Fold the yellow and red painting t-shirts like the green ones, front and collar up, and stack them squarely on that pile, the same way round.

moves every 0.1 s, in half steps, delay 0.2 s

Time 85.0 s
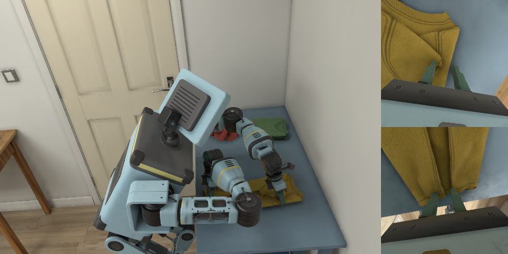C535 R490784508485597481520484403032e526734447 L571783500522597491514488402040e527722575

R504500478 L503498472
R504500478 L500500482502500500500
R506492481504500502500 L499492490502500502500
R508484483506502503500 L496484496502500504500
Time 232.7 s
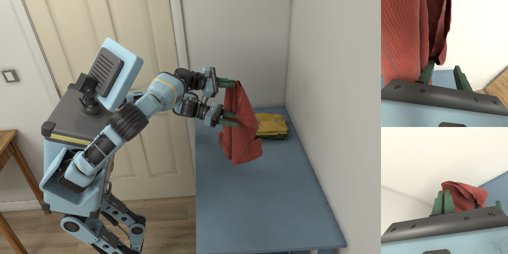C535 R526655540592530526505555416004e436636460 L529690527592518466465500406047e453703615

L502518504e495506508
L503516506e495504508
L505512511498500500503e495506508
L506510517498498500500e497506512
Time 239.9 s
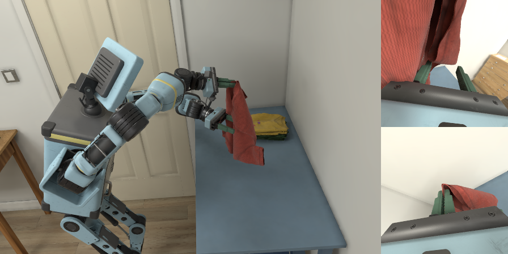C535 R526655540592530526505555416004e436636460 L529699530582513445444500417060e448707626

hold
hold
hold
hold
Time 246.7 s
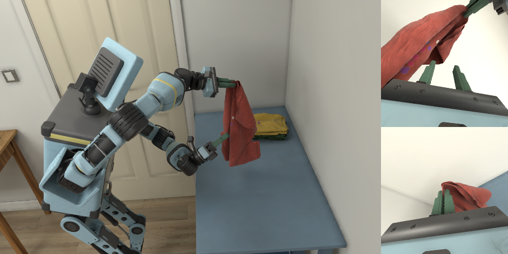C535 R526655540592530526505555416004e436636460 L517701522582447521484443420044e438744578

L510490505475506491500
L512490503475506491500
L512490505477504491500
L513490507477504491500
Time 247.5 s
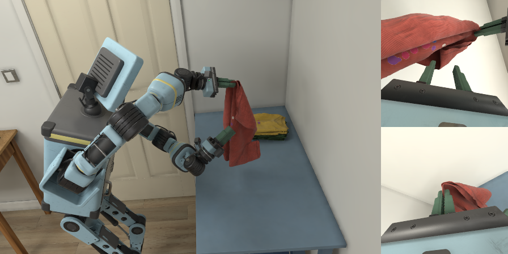C535 R526655540592530526505555416004e436636460 L522696524577446535468421448044e440739569

L519486510494502497500
L523486513
L523484513
L521484510
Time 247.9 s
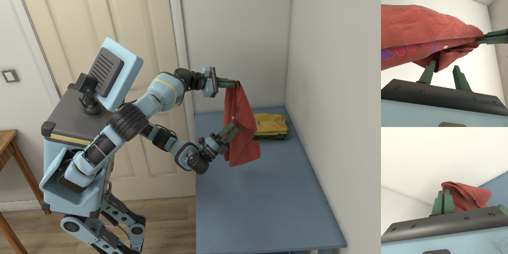C535 R526655540592530526505555416004e436636460 L526693526575447539463417458044e441736567

L517486508
L513488505
L510490503
L504494502
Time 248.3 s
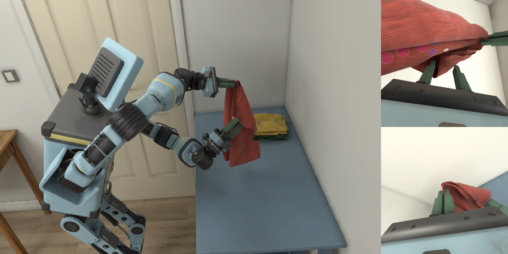C535 R526655540592530526505555416004e436636460 L530690528575447540463417459044e443733567

hold
L500500500
hold
L500500500500500500495
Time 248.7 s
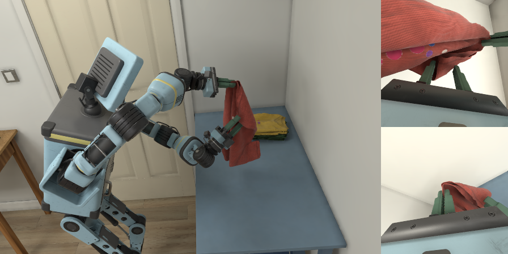C535 R526655541592530526505555416004e436636460 L531689529575447539463417458044e444732567

hold
L500498502500500500489
L502496504
L501494506500500500476
L500492504
L500492502
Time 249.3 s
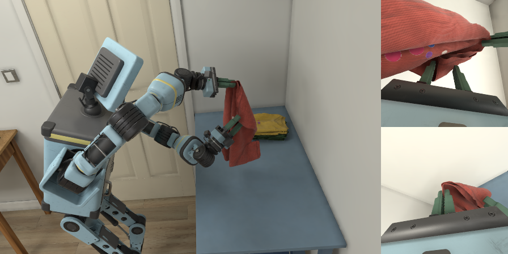C535 R526655540592530526505555416004e436636460 L532688529575447539463417458035e444732568

hold
hold
L500500502500498500490
hold
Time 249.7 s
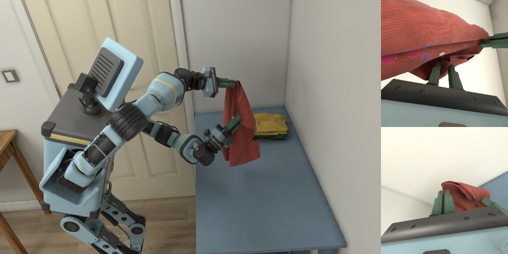C535 R526655540592530526505555416004e436636460 L532687530575447539463417459020e444732568

L500498500500500500497
hold
L500500500500500500505
L500500500500500500495
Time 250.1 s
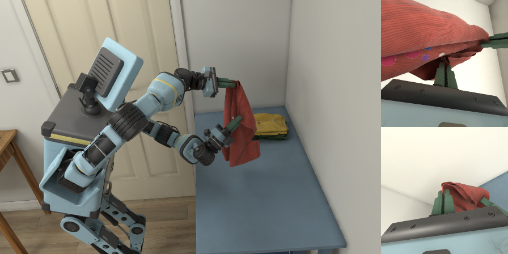C535 R526655540592530526505555416004e436636460 L532687530575447540464417458003e444732568

L500500500
hold
hold
hold
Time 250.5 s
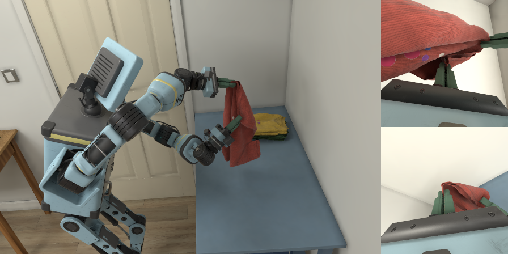C535 R526655540592530526505555416004e436636460 L532687530575447540464417458002e444732568

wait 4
R502500498 L498500504504502502500
L493498509509504507500
R504500496 L490498515513506509500e499518546
R507500495 L486496519517508512500
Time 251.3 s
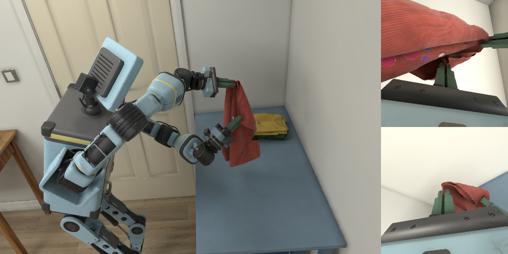C535 R526655540592530526505555416004e436636460 L531687530576447539464417458002e444732569

R507500493 L484494522521508514500
R507500495 L484494522521510514500
R507498495 L486490523521510514500
R505500494 L487492523521508514500
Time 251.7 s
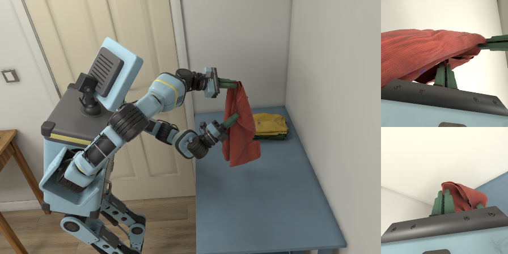C535 R527656539592530526505555416004e436637460 L529686534582451528470420449002e444737580

R505502494 L487490523523508514500
R505500494 L488490521522510516500
R505500494498500498500 L490490521521512514500
R505500494496498498500 L491488523521514512500e503482563
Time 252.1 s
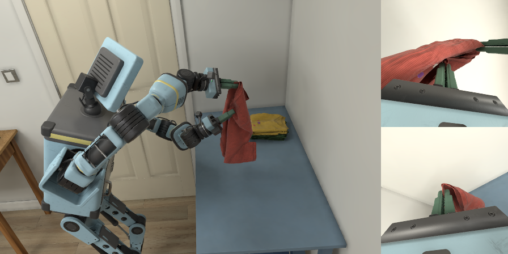C535 R529655538592530526505555416004e437637459 L526684539589457515475425438002e442740593

R505500492494496497500 L491486523521514510500e503476569
R505498492494494497500 L491484523521516510500
R503496492492494497500 L492484521521516510500
R503498492492496497500 L492482521521516510500
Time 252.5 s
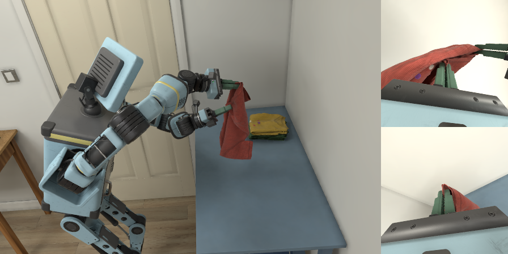C535 R530655537592530526507552415004e437637458 L523681544594466499475434429002e443737606

R503498494494496497500 L494482521521516510500
R503496494494494495500 L493480523521516508500
R503496494492494495500 L496480522521516510500
R503498494492494497500 L496480520521516510500
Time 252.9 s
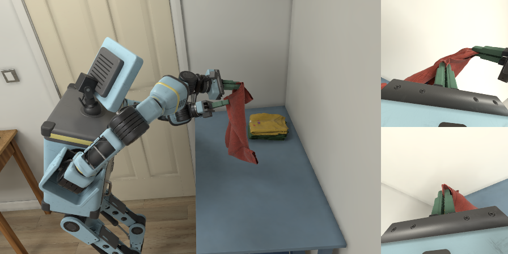C535 R530655535591529528512548413004e437637456 L522678549595475483471444423002e442729620

R500498496494494497500 L496480520521516510500
R500498498494494497500e505506490 L498480520521516510500
R500498500494496497500 L500478518521518508500
R500500498494496497500e507512489 L500480516520520504500
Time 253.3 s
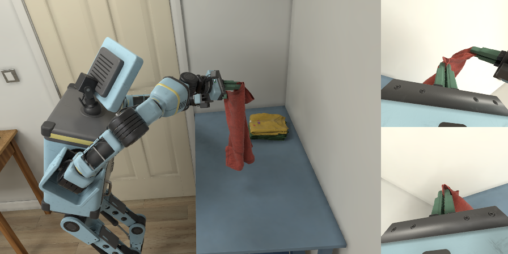C535 R531654534591528531517543411004e436638454 L521673554594486468465454418002e441717633

R500502500494494497500 L500480516520520504500
R498502500496494498500 L500478514522518502500
R496502500496496498500 L500476514522518502500
R494504499496496500500 L500478514520520502500
